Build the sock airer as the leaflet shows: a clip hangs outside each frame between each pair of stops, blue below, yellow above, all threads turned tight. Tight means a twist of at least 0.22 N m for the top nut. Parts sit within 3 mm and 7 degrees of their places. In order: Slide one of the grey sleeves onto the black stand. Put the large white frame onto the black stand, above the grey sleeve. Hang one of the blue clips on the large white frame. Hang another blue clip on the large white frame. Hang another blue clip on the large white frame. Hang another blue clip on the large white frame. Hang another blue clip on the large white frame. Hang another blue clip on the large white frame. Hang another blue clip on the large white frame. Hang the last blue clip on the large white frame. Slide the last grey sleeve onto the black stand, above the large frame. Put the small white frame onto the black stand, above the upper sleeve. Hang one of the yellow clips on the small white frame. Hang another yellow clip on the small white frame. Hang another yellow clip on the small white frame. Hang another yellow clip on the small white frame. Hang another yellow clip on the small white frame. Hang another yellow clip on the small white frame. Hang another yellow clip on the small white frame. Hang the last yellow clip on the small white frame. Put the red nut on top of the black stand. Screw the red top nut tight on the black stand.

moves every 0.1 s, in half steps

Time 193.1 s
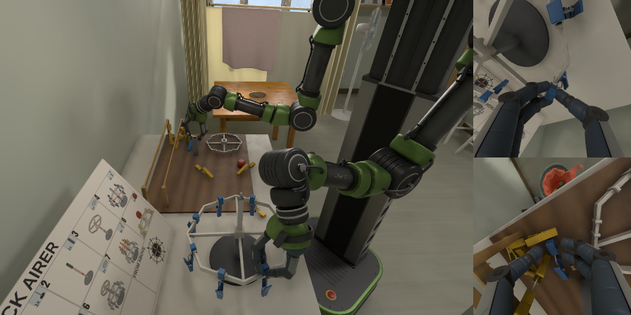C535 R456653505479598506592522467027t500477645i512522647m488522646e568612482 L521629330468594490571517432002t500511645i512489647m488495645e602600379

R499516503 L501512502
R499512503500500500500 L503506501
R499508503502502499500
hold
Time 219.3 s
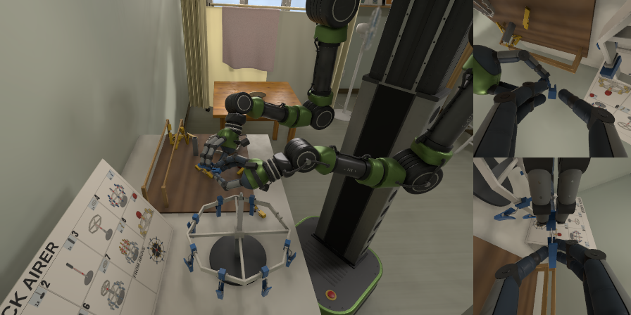C535 R482621410450525417469405490005t500488645i512510646m488511647e583611485 L493618398416531545465532412016t500518645i512485647m488484646e630611396

Lt500496500i500505500m500504500
Lt500496500i500505500m500504500
Lt500496500i500505500m500504500
Lt500501500i500501499m500505500
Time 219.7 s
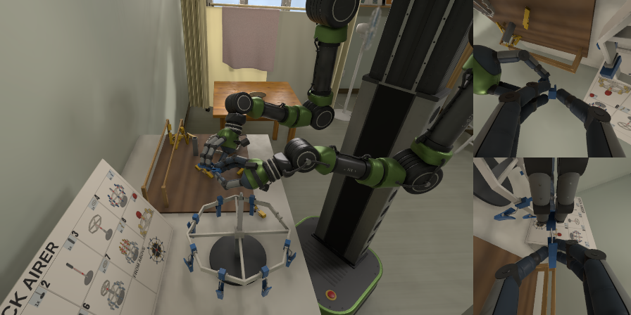C535 R482621410450525417469405490005t500488645i512510646m488511647e583611485 L493618398416531545465532412008t500514645i512489647m488488647e630611396

Lt500499500i500502499m500501500
Lt500496498i500504498m500502499
Lt500491497i500506498m500503498
Lt500493497
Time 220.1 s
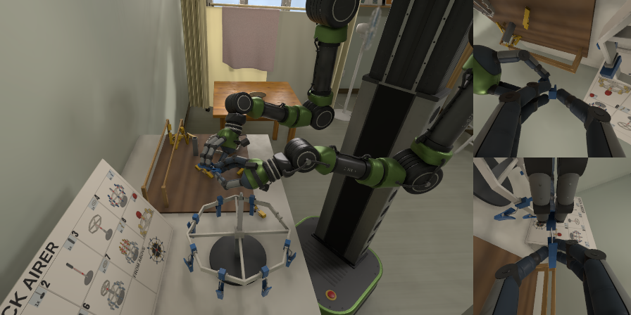C535 R482621410450525417469405490005t500488645i512510646m488511647e583611485 L493618398416531545465532412007t500514645i512490647m488489647e630611396

Lt500494498
Lm500504498
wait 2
Rt500504498i500498499m500495498
Rt500499500i500499500m500499500
Rt500499500i500502500m500501500
Rt500498500i500503500m500503500
Rt500497500i500505500m500504500 Lt500494498
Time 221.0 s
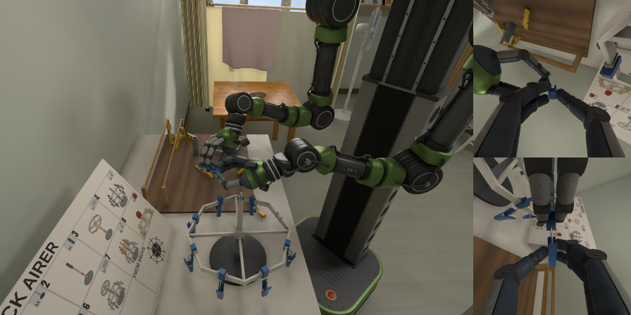C535 R482621410450525417469405490009t500486645i512512646m488513647e583611485 L493618398416531545465532412006t500513645i512490647m488489646e630611396

Rt500492500i500508500m500509499 Li500506498m500505499
Rt500486500i500515500m500514499
Rm500512500
hold
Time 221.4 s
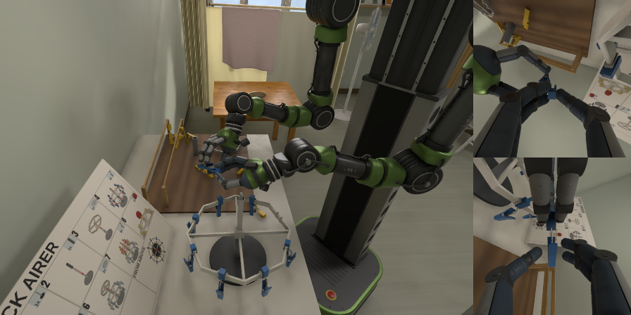C535 R482621410450525417469405490033t500474645i512524646m488525646e583611485 L493618398416531545465532412006t500513645i512490647m488489647e630611396

hold
hold
Ri500501501
R504498505
R510494513
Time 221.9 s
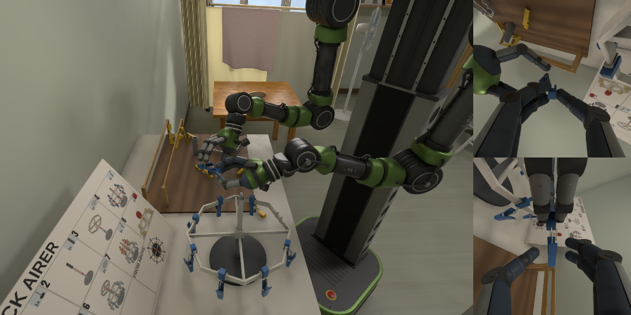C535 R482621410450525417469405489039t500471645i512528647m488528647e583611485 L493618398416531545465532412006t500513645i512490647m488489647e630611396

R518490529503500501500
R524486544505498502500
R522490554514492507500 L509490496497502499500
R510498552528482514500 L519476485494502496500
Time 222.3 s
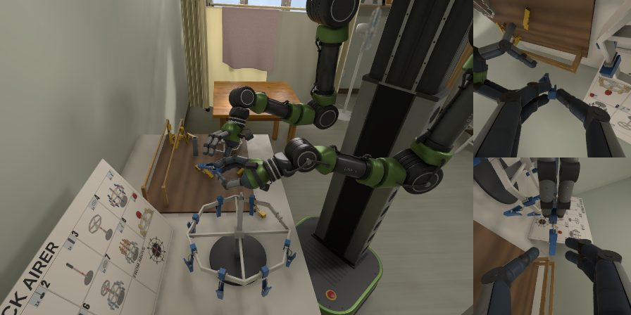C535 R486619418452528417472405484040t500471645i512528647m488528647e587611485 L493617398416532545465532412006t500513645i512490647m488489647e630611396

R497506547541472519500 L540454467485506491500
R486512541552464523500 L559432447476510486500
R479514540557458520500 L578416430468514482500
R479516540561456519500 L589410425461518476500t500493497m500506497
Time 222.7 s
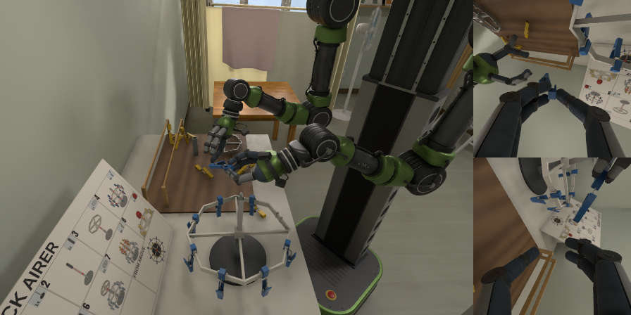C535 R483622425465548420491413452040t500471645i512528647m488528647e580612483 L503606389422545544462522410006t500513645i512490647m488489647e632611395

R478514538560454517500 L596414422456522471500i500506498
R480514538560454512500 L600420424452526467500
R479514536560452511500 L597436428449530464500
R478514534560452506500 L592452437447534460500
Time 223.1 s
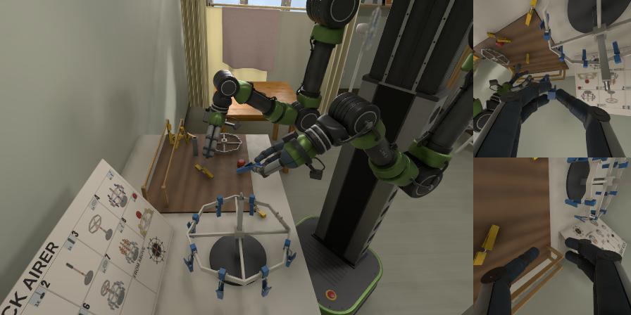C535 R480625432479570432512432427040t500471645i512528647m488528647e568612480 L518595377437567539453507412006t500513645i512491647m488489646e626610391

R480514533559450504500 L582476448448536458500
R480514533560450502500 L572500461448538458500
R482514532559450500500 L559528476451542459500
R481514531560452497500 L548554489453544458500
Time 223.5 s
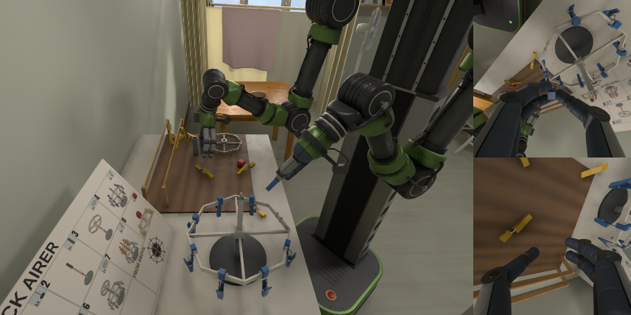C535 R476629439497592460540465415040t500471645i512528647m488528647e558610475 L533596369467591524432494427005t500512645i512491647m488489646e620608388

R481514531558452493500 L535580504455544459500
R481514531559452491500 L523602518458544460500
R483516530559452489500 L510612526464540464500
R483516530560452488500 L496610526473532470500
